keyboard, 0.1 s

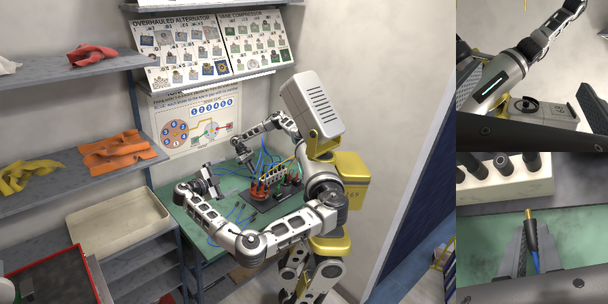R 145 972 1390, 49 79 -36, -68 9 -73, 14. L -5 631 874, 72 13 68, -39 -74 55, 110. Base. Camera 1043, 0 52 86, 100 1 0

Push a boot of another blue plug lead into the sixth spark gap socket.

R> d5 r3 w8 i2 e6 l2 x14
